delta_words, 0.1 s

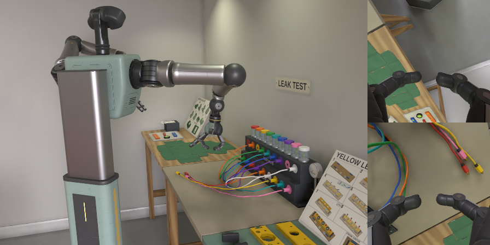R 122 481 1665, -14 99 2, -97 -14 20, 20, tips 0 -20 129, 23 103 129, 0 18 131, -23 103 129. L -343 310 1936, 0 100 0, -97 0 26, 20, tips 0 20 129, 23 -103 129, 0 -18 131, -23 -102 129. Base. Camera 628, -1 20 98, 100 4 0

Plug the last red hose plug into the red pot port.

R left 44 down 27 away 16 ccw 14 close 1t500500500i500499500m500500500r500500500 L right 0 open 1t500500500i500500500m500499500r500500500 B500500500
